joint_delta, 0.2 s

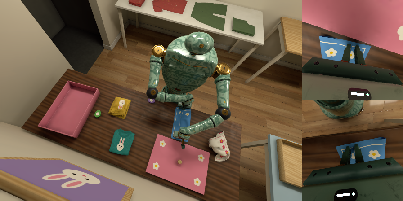R joints 79 -4 -102 102 100 -102 -45, 294 90 16, 0 0 -100, -10 99 0, 14. L joints 88 20 -101 71 111 -87 84, 561 121 16, -1 0 -100, 10 -100 0, 13. Torso joints 296. Base. Camera 821 -85 1124, -41 -10 -90, -32 95 5

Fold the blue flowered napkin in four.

R499497500497500500500496 L500503500502500500499495 B500500500
